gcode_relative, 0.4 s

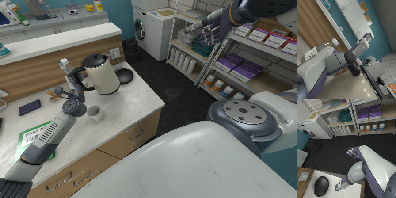R 359 -420 407, 78 23 -59, 4 -94 -33, 96, tips 15 -12 123, 21 106 124, 4 106 125, -13 107 122, -28 104 102. L 675 -2 225, 52 -84 16, -84 -54 -5, 0, tips 113 -47 53, 20 -36 70, 6 -36 67, -9 -33 62, -30 -49 106. Base. Head -34 54. Camera 113 -40 562, 48 -33 -81, -56 -83 0

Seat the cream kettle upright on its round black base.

M100 (base) 0.0 -8.7 0.0
